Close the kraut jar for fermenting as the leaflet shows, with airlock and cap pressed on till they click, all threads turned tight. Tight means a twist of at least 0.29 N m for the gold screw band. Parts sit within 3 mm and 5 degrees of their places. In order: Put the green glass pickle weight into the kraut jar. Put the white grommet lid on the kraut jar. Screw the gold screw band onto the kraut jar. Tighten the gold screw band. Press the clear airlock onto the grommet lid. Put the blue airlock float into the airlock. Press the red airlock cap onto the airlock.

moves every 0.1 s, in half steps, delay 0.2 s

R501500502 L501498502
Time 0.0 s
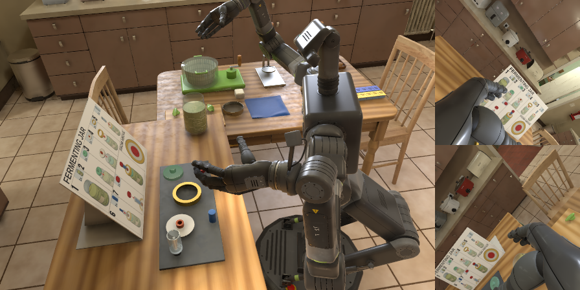C538 R486606561462529412422541547096t515488623i521606624m504606625r487607622l472604602e553650620 L495619393450509586584481551096t515512623i521394624m504394625r487393622l472396602e556688361

hold
R500500503 L500500503
R498500501e507496502 L498500501e504500505
Re512494503 Le508500507
Re519490506 Le509500508
Re520492507 L501502502e508502511
R500502503e522488506 Le510500513
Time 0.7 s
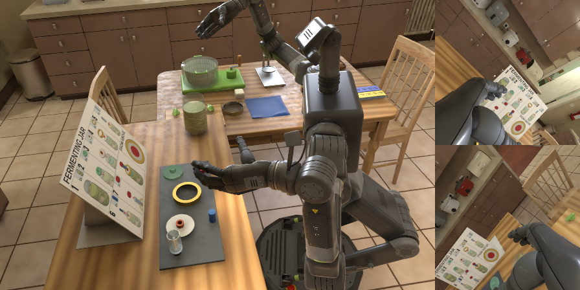C538 R486606561462529412422541547096t515488623i521606624m504606625r487607622l472604602e555649620 L495619393450509586584481551096t515512623i521394624m504394625r487393622l472396602e557688362

Re525486506 Le511498514
Re528484507 Le513498518
Re530482507 Le514498519
Re532480506 Le516496521
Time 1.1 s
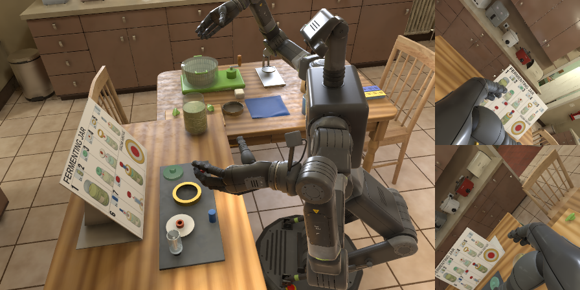C538 R486606561462529412422541547096t515488623i521606624m504606625r487607622l472604602e560646622 L495619393450509586584481551096t515512623i521394624m504394625r487393622l472396602e559687365

Re533478508 Le515496524
Re535474506 Le516494525
Re535474506 Le518494527
Re532474506 Le516494528
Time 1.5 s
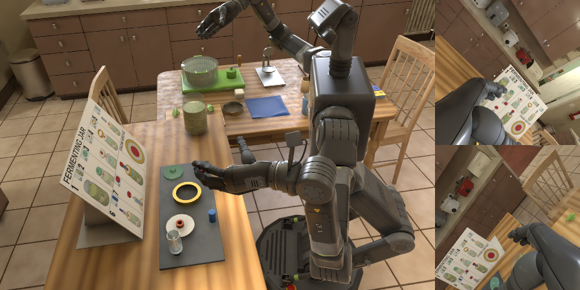C538 R486606561462529412422541547096t515488623i521606624m504606625r487607622l472604602e566641623 L495619393450509586584482551096t515512623i521394624m504394625r487393622l472396602e563686370

Re532472506 Le516492528
R500500503e531470504 Le516492528
Re529470506 Le516490528
Re528470504 Le517488530
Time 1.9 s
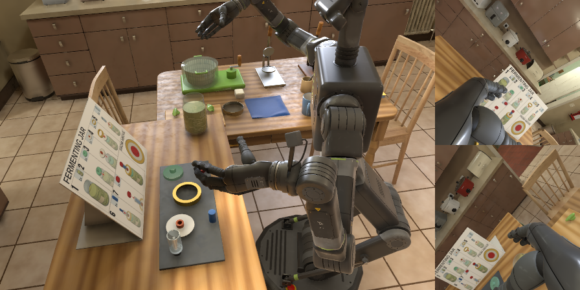C538 R486606561462529412422541547096t515488623i521606624m504606625r487607622l472604602e573635624 L495619394450509586584482551096t515512623i521394624m504394625r487393622l472396602e566685376

R500498500e528468504 L500498500e518486531
Re528464504 Le518486531
Re528464504 Le517486532
Re522468503 L498498501e515486526
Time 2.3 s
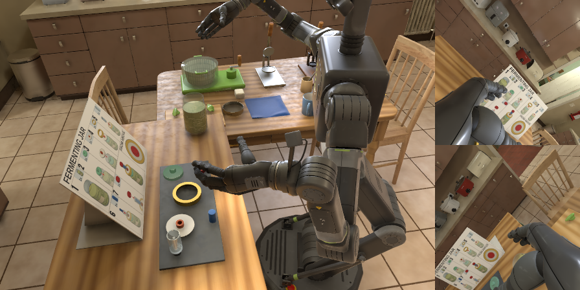C538 R486606561462529412422541547096t515488623i521606624m504606625r487607622l472604602e579629625 L495619393450509586584482551096t515512623i521394624m504394625r487393622l472396602e570682382

Re517474502 Le511488522
Re513480500 Le510490517
hold
Re508486501 Le506492508
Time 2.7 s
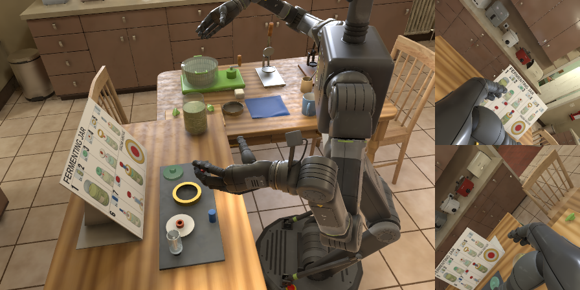C538 R486606561462529412422541547096t515488623i521606624m504606625r487607622l472604602e583623625 L495619394450509586584482551096t515512623i521394624m504394625r487393622l472396602e572680387

hold
hold
hold
hold
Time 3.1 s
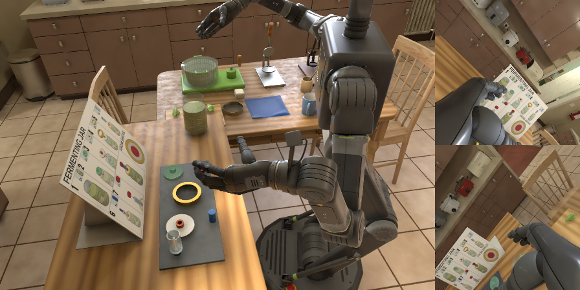C538 R486606561462529412422541547096t515488623i521606624m504606625r487607622l472604602e584621625 L495619394450509586584481551096t515512623i521394624m504394625r487393622l472396602e573679388

hold
B499506507
B496517521
R498496494 B493531538
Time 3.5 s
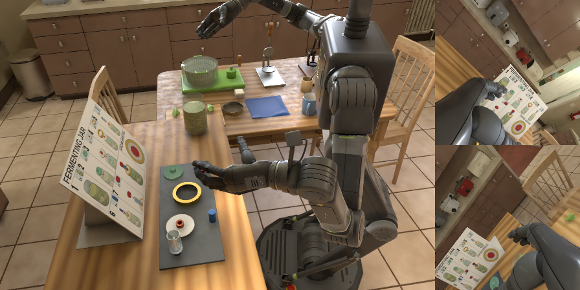C538 R486606561463529412421541546096t515488623i521606624m504606625r487607622l472604602e583621625 L496619393449510586584482552096t515512623i521394624m504394625r487393622l472396602e574679387

B490543553
B488550562
B487553566
B488551563
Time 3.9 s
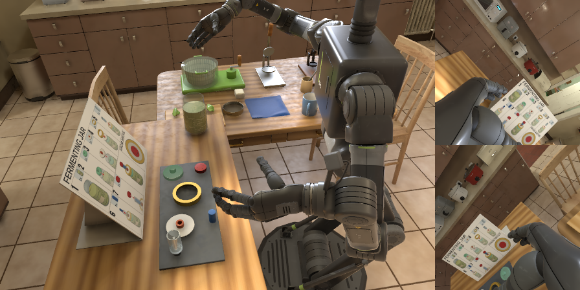C538 R478606527476529407416541534096t515488623i521606624m504606625r487607622l472604602e564622605 L512619362437509577575481563096t515512623i521394624m504394625r487393622l472396602e590679369

B489545556
B492535544
B495522528
hold
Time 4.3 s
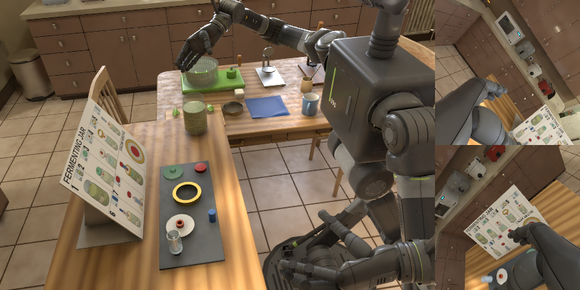C538 R476605486492530405411541520096t515488623i521606624m504606625r487607622l472604602e548621579 L537620330425509566564481575096t515512623i521394624m504394625r487393622l472396602e612679350

hold
hold
hold
hold
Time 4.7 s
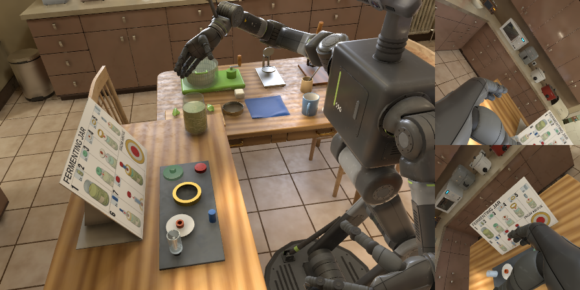C538 R476606485493529404411541518096t515488623i521606624m504606625r487607622l472604602e547621576 L540619329424510565562482576096t515512623i521394624m504394625r487393622l472396602e615679349

hold
hold
hold
hold
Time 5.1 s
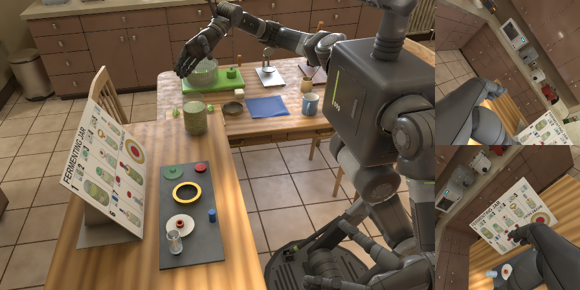C538 R476606483494529405411541518096t515488623i521606624m504606625r487607622l472604602e547621576 L540619328424509565562481576096t515512623i521394624m504394625r487393622l472396602e615679349

hold
Rm500498500
Ri498500500m500481499r500489501l500498501
Ri496500500m500456485r500458494l502476507
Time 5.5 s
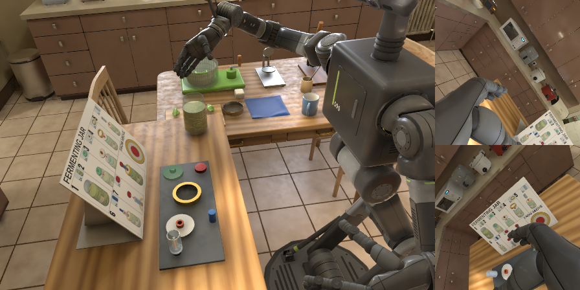C538 R476606483494529405411541518096t515488623i521606624m504606625r487607622l472604602e547621576 L540619328424509565562481576096t515512623i521394624m504394625r487393622l472396602e615679349

Ri495500500m502446462r502437467l506446496
Rm502461457r503452448l507440467
Ri498500500m502484471l504464455
Rl501491467
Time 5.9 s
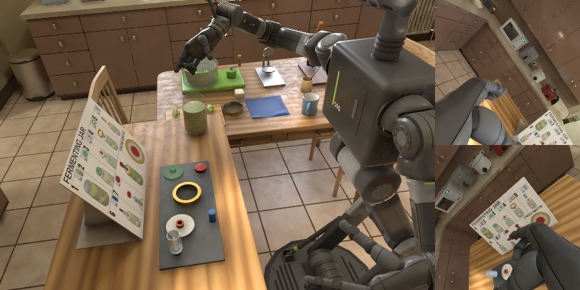C538 R476606483494529405411541518073t515488623i516604624m506547590r489542589l477547595e547621576 L540619328424509565562481576096t515512623i521394624m504394625r487393622l472396602e615679349

Rm500499494l500501488
Ri500499500m500500495r500500495l501501494
R495510496506498501500t500506502i500494502
R486526491517494502500t500511501i500489501
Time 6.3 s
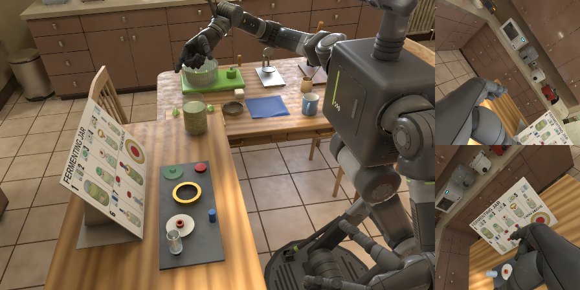C538 R476606483494529405411541518071t515488623i515605624m506543575r490540569l479539562e547621576 L540619328424509565562481576096t515512623i521394624m504394625r487393622l472396602e615679349

R474550482528490504500t500511501i500485501
R464572475539486506500t500511500i500489500
R458590471546484505500t500511500i500490500
R458596467550484507500t500511500i500489500
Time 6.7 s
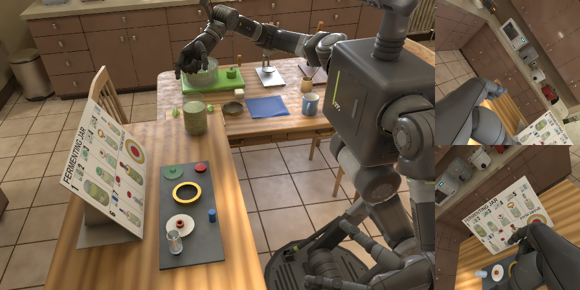C538 R473614481498542409409536519053t515499625i515590626m506543574r490540566l479539560e543623573 L540619328424509565562481576096t515512623i521394624m504394625r487393622l472396602e615679349

R458600467554482509500t500511500i500489500
R460596467556482508500t500510500i500496500
R462598469556486508500t500503500i500499500
R462600466557490510500t501508499i501488498m500500499r500501499l500500499
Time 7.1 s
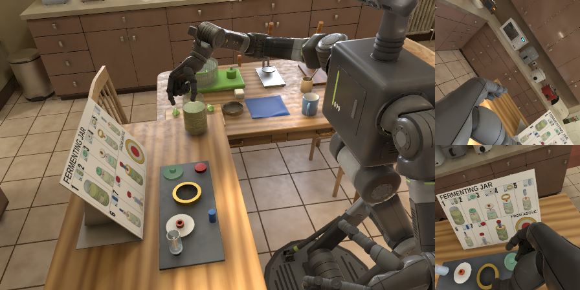C538 R463637475506575434404523518031t515515625i515577626m506543574r490540566l479539560e528628560 L540619328424509565562481576096t515512623i521394624m504394625r487393622l472396602e615679349

R465602466557492510500t500500499i500497500m500500501r500501500l500501500
R466602468557492510500t500504500i500496500m500500501l500500501
R467604470554494509500t499500500i499504500l500500501
R468604471552494509500i499502500
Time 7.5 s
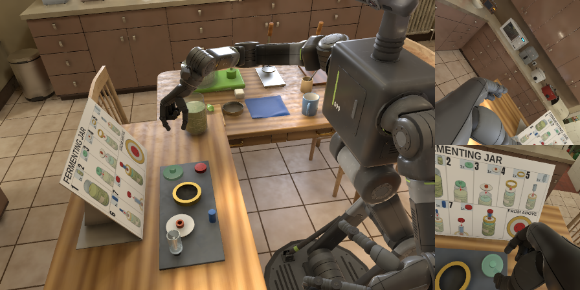C538 R456659469505595470402510517024t516518624i516572625m506543574r490541566l479539560e518630546 L540619328424509564562481576096t515512623i521394624m504394625r487393622l472396602e615679349

R476604478540496507500
R485596486524498505500
R494580495510500503500
R497556500504500502500
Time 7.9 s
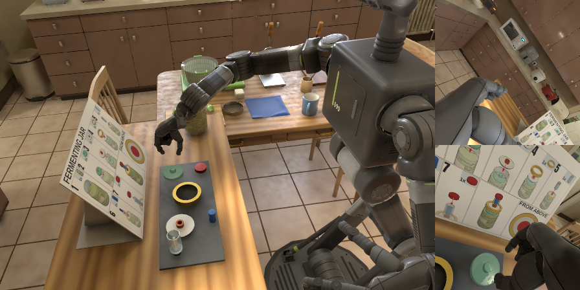C538 R450681465501600498401501516025t515519624i515575625m506543575r490541566l479539560e513635533 L540619327424509565562481576096t515512623i521394624m504394625r487393622l472396602e615679348

R500530503
R501512502
hold
hold
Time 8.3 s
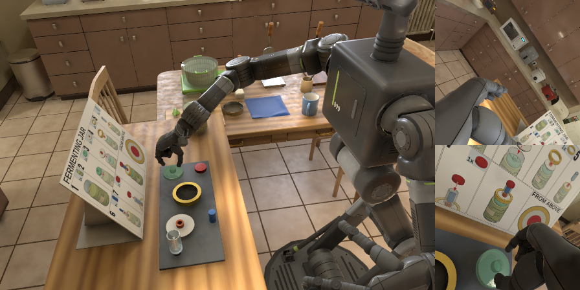C538 R450689465500600500401500516025t515519624i515575625m506543575r490541566l479539560e513638531 L540619328424509565562481576096t515512623i521394624m504394625r487393622l472396602e615679348

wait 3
R501498504
R501496504
hold
hold
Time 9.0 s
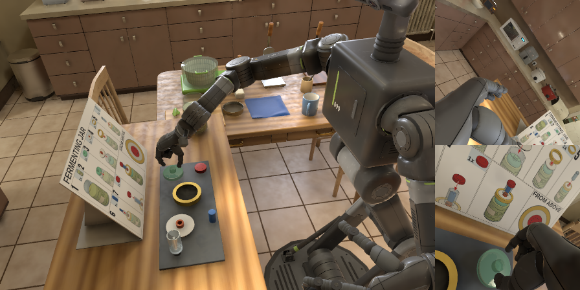C538 R450689465500600500401500516025t515519624i515575625m506543575r490541566l479539560e513638531 L540619328424509565562481576096t515512623i521394624m504394625r487393622l472396602e615679349

hold
R502512503
R502524503t500502500i500497500
R502526503t500505500i500495500
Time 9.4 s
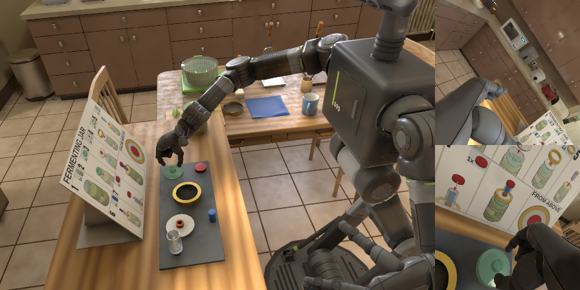C538 R450689465500600500401500516025t515519624i515575625m506543575r490541566l479539560e513638531 L540619328424509565562481576096t515512623i521394624m504394625r487393622l472396602e615679349

R500518503i500495500
R501512502t500504500i500495500
Rt500503500i500495500
Rt500503500i500495500
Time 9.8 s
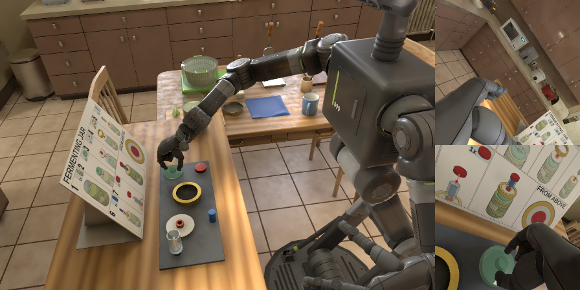C538 R450694466500600500401500516017t515524624i515569626m506543575r490541566l479539560e514640531 L540619328424509565562481576096t515512623i521394624m504394625r487393622l472396602e615679349

Rt500503500i500495500
Rt500503500i500494500
Rt500504500i500494500
Rt500504500i500499499
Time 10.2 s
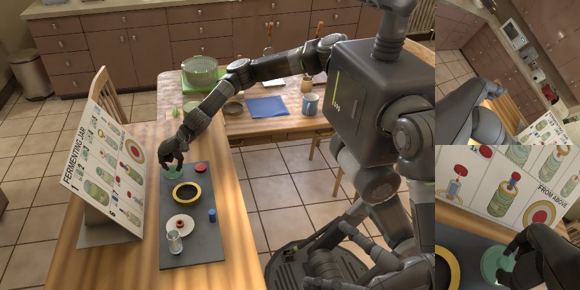C538 R450694465500600500401500516011t515527624i515563626m506543575r490541566l479539560e514640531 L540619328424509565562481576096t515512623i521394624m504394625r487393622l472396602e615679349

Rt500503499i501495498m500500499
Rt501511497i502487496m500500497r500500498l500500498
R500486503t501518494i503479493r500500497
R500466503t502521493i504479492m500500497l501500497
R502438506t502522493i504479492m500500497r500500497
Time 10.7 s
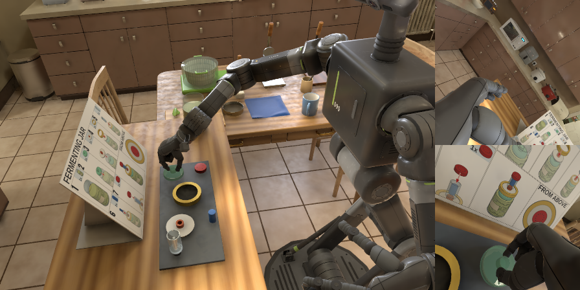C538 R450694465500600500401500516008t515529624i516560625m506544573r490541565l479539559e514640531 L540619328424509565562481576096t515512623i521394624m504394625r487393622l472396602e615679348

R504412512m500500497r500500497l501501497
R505396526m500500497r500500497
R508392541499498498500t503521493m500500497r500500497l500500498
R513404560499494498500t504521493m500500497r500500497l500500498
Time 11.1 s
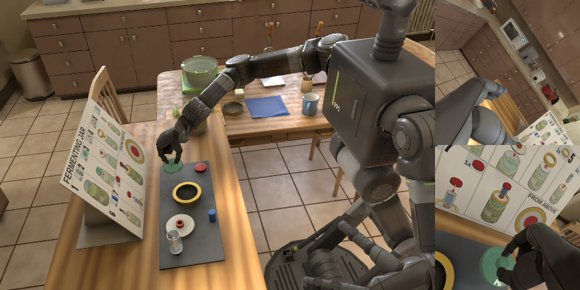C538 R450680467500600500401500516007t514529624i518560626m506544569r490541561l479540555e513633534 L540619328424509565562481576096t515512623i521394624m504394625r487393622l472396602e615679348

R516418578500490500500
R521438594500488500500m500500497r499501498l500501498
R522452603500488500500
R523462608500488500500
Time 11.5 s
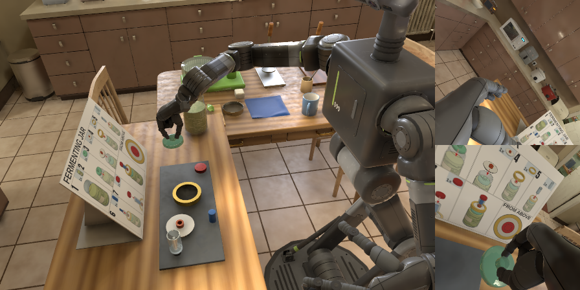C538 R453662480500600500401500511007t515530624i518560626m506544566r491541558l479540553e518624548 L540619328424509565562481576096t515512623i521394624m504394625r487393622l472396602e615679349

R523468610500488500500t505521493m500501499r500501499l500501499
R524472612499490498500
R524476609499490498500
R524478609500488500500r500501499
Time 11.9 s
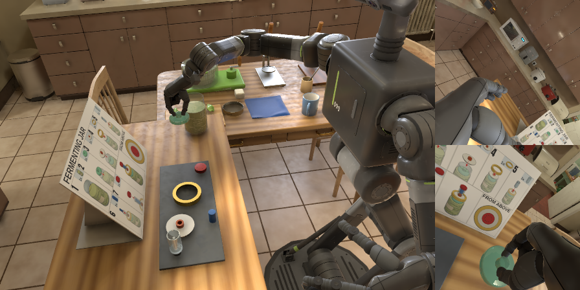C538 R458655502500600500400500502008t516529624i518560626m506544563r490542557l478541552e532620566 L540619328424509565562481576096t515512623i521394624m504394625r487393622l472396602e615679349

R523480610500488500500
R520486607500488500500
R519492603500490500500
R516506578500492500500
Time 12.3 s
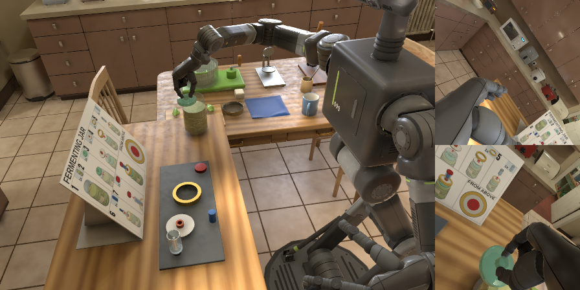C538 R463651525500600499400500494008t517529624i518560626m506545563r490543556l478542551e549616578 L540619328424509565562481576096t515512623i521394624m504394625r487393622l472396602e615679349

R508522541
R501526512
R500514500502500499500
R499502498
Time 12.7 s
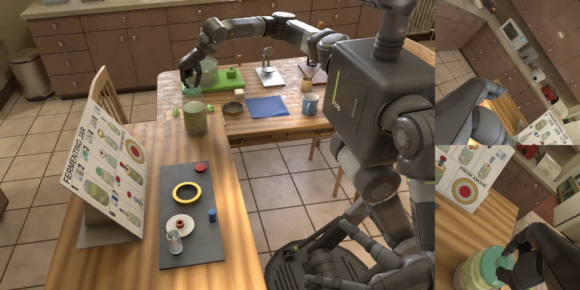C538 R466653538500600499401500490008t517529624i518560626m506545563r490543556l478542551e556615581 L540619328424509565562482576096t515512623i521394624m504394625r487393622l472396602e615679349

hold
hold
hold
hold
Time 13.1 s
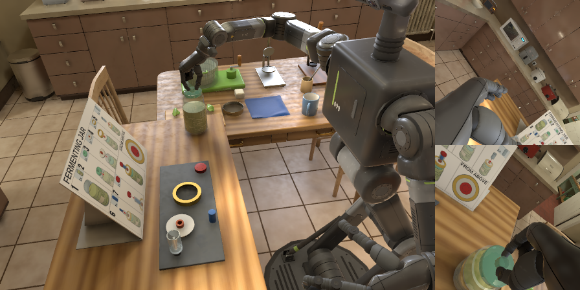C538 R466655538500600500401500490008t517529624i518560626m506545563r490543556l478542551e557615581 L540619328424509565562481576096t515512623i521394624m504394625r487393622l472396602e615679348

R499498496t505521493
R498498494
hold
hold
hold
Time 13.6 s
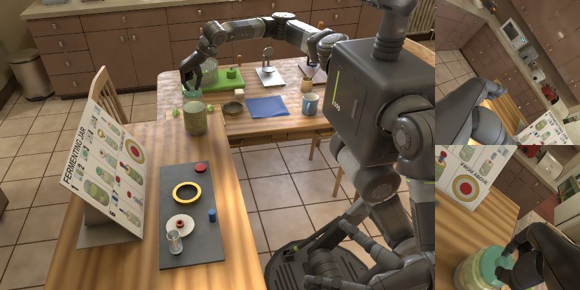C538 R465655538500600500401500490008t519529624i518560626m506545563r490543556l478542551e556615581 L540619328424509565562481576096t515512623i521394624m504394625r487393622l472396602e615679348

R500502500502500503500
R500508500506500505500t501521493
R500518500506500505500
R500524500
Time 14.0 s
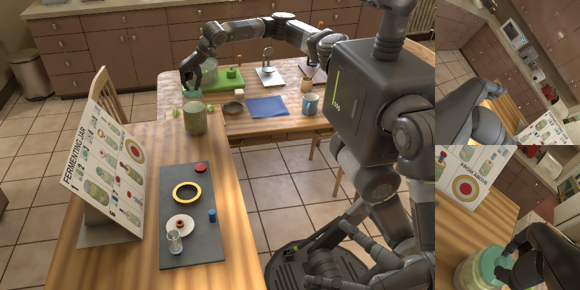C538 R465655538499600500401499490008t520529624i518560626m506545563r490543556l478542551e556615581 L540619328424509565562481576096t515512623i521394624m504394625r487393622l472396602e615679348

R500532500503500500500
R500534500
R500534500
R500532500
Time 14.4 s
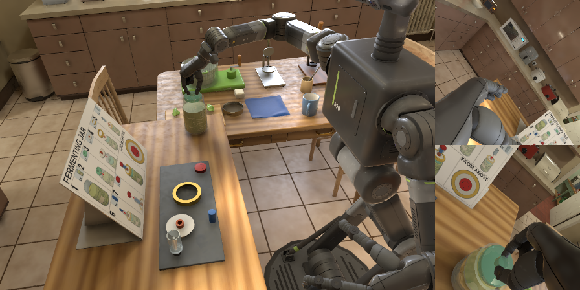C538 R465661538497600504401498489008t519529624i518560626m506545563r490543556l478542551e557616581 L540619328424509565562481576096t515512623i521394624m504394625r487393622l472396602e615679348

R500526500
R499520498
Rt500521493
R499502498
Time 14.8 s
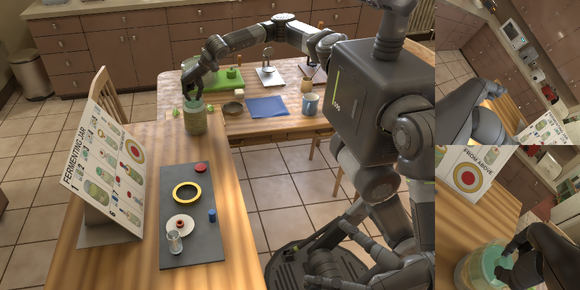C538 R466668538497600504401498489008t519529624i518560626m506545563r490543556l478542551e557617581 L540619328424509565562481576096t515512623i521394624m504394625r487393622l472396602e615679348

hold
hold
Rt500511497i500489496
Rt501500500i500499500
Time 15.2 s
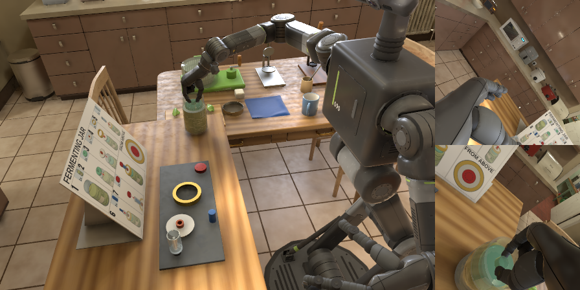C538 R465669538497600504401498490008t518529624i518560626m506545563r490543556l478542551e557617581 L540619328424509565562481576096t515512623i521394624m504394625r487393622l472396602e615679348

Rt500499500i500501500
Rt500499500i501501500
Rt500499500i500502500
Rt500498500i500502500
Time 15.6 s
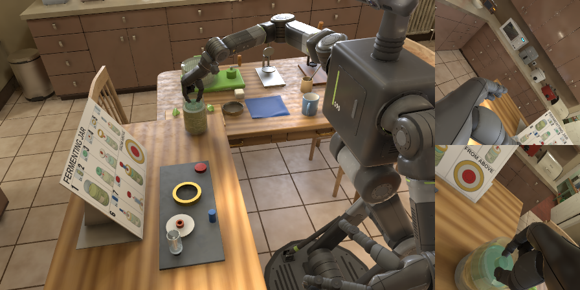C538 R465669538497600504401498489012t519527624i518562626m506545563r490543556l478542551e557617581 L540619328424509565562481576096t515512623i521394624m504394625r487393622l472396602e615679349

Rt500497500i500503500
Rt499498500i499504500m500499503r500499502l500499501
Rt498501500m500500506r500497503l500500503
Rt497502500i498502499m500500506r500498506l500499503
R500490500m500500506r500499504l501498506
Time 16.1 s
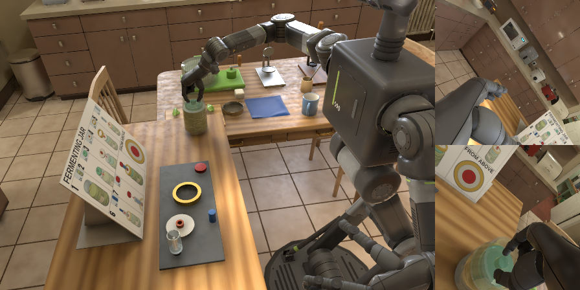C538 R465668538497600504401498489016t518525624i517567626m506544566r490541558l478541552e557617581 L540619328424509565562481576096t515512623i521394624m504394625r487393622l472396602e615679349

R500470500m500499505r500500503
R500444493t499495500i499505500r500500502l500500503
R498422481497500500500t499492500i499508500m500500502r500500502l500500502
R496432455492500499500t500493500r500500502
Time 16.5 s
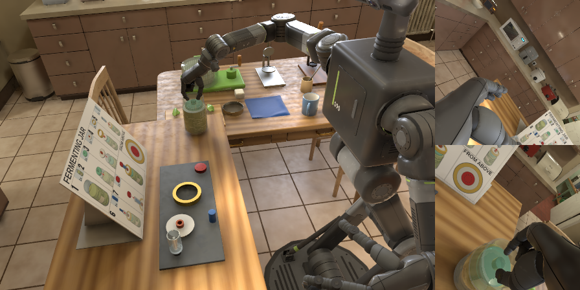C538 R466663538497600504401497490016t515525624i516569625m506543573r490540563l479539558e557616581 L540619328424509565562481576096t515512623i521394624m504394625r487393622l472396602e615679349

R495464424483500498500r500500502
R496498401480498497500r500500502
R495512394479498496500
R495518394479500496500
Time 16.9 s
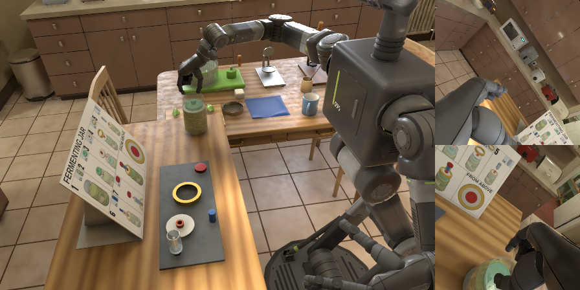C538 R465654524498600494401498489026t515519624i515576625m506543574r490540565l479539559e551618579 L540619328424509565562481576096t515512623i521394624m504394625r487393622l472396602e615679349

R497518392478500497500
R497518392478500497500e452520466
R497516392479500498500e454520465
R497518395479500498500
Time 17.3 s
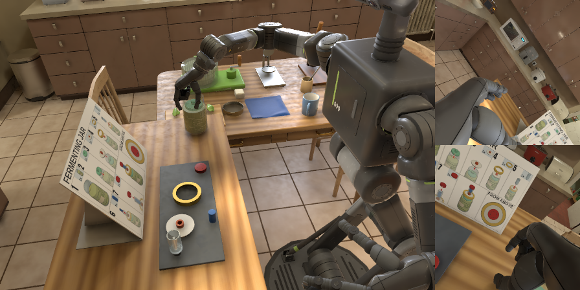C538 R464658501501598479401499489026t515519624i515576625m506543574r490540566l479539559e541622572 L540619328424509565562481576096t515512623i521394624m504394625r487393622l472396602e615679348

R497520395478500497500
R497522395478500497500
R497522395479500498500
R497524395479500498500
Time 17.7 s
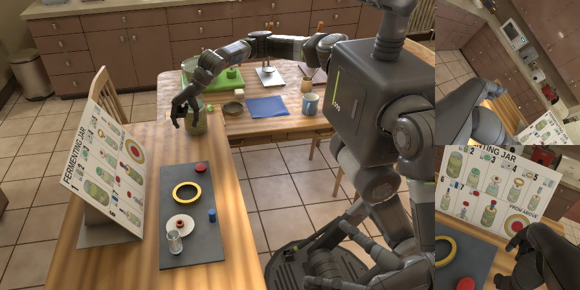C538 R464662479503594465401499490026t515519624i515576625m506543574r490540566l479539559e531628563 L540619328424509565562481576096t515512623i521394624m504394625r487393622l472396602e615679348

R496524398479500498500
R498524397479500498500
R498526397479500498500
R498528397479500498500
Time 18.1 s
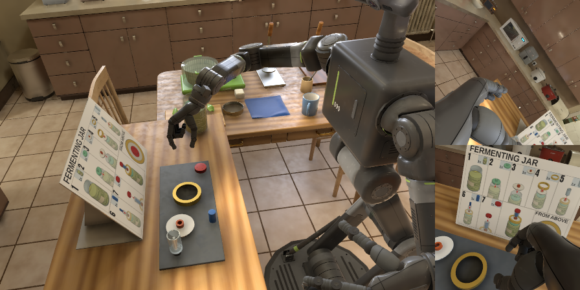C538 R463667456504587451401499490026t515519624i515576625m506543574r490540566l479539559e524636552 L540619328424509565562481576096t515512623i521394624m504394625r487393622l472396602e615679348

R498530397479500496500
R498528397479500496500
R497528400479500498500
R497532400479500498500
